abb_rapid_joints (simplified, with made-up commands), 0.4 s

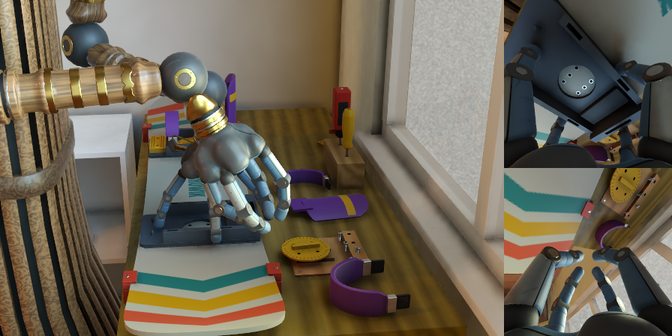R joints -15 -41 12 133 -2 -66 25, 374 -307 190, 47 -10 -88, 84 -26 48, 31, tips 0 -25 179, 25 0 179, 0 25 179, -25 0 179. L joints -26 -14 -23 104 -7 -90 -41, 290 -53 65, 3 0 -100, -2 100 0, 135, tips 0 79 179, 116 0 177, 0 -76 178, -116 0 177. Torso joints 576. Base. Camera 264 -1424 743, 7 92 -38, 100 -8 -1
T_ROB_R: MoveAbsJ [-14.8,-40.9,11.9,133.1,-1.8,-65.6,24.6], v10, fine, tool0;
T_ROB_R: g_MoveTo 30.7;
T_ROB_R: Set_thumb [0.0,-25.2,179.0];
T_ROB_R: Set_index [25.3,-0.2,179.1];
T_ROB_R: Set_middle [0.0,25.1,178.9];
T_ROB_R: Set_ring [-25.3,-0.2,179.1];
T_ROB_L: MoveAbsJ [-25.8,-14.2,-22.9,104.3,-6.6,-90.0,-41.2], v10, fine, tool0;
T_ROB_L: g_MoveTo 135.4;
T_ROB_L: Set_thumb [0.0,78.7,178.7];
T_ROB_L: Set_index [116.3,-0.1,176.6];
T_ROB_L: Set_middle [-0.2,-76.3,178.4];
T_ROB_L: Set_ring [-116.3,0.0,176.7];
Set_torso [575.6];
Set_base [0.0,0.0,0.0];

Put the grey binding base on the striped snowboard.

T_ROB_R: g_MoveTo 30.9;
T_ROB_R: Set_thumb [0.0,-25.6,178.9];
T_ROB_R: Set_index [26.0,-0.3,179.1];
T_ROB_R: Set_middle [0.0,25.5,179.1];
T_ROB_R: Set_ring [-26.0,-0.3,179.1];
T_ROB_L: MoveAbsJ [-25.8,-14.2,-22.9,103.6,-6.7,-89.4,-41.1], v10, fine, tool0;
T_ROB_L: Set_thumb [0.0,79.8,178.7];
T_ROB_L: Set_index [115.2,-0.1,177.0];
T_ROB_L: Set_middle [-0.2,-76.8,179.4];
T_ROB_L: Set_ring [-115.9,0.0,177.5];
Set_base [0.0,-0.1,0.0];
